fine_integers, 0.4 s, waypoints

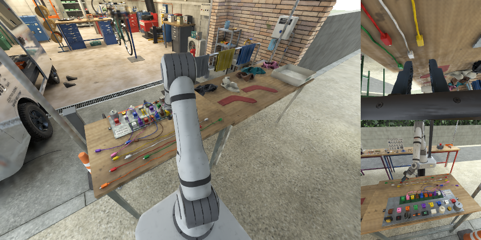R 529 -329 93, 0 -70 -72, 100 -5 6, 24. Base. Camera -8 106 708, 60 -39 -70, -54 -84 0
52868,-32872,9265,18229,16909,-6853,2444,0,0,0

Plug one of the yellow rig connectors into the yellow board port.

52704,-34080,5695,16641,17086,-8173,2444,2,-1,1
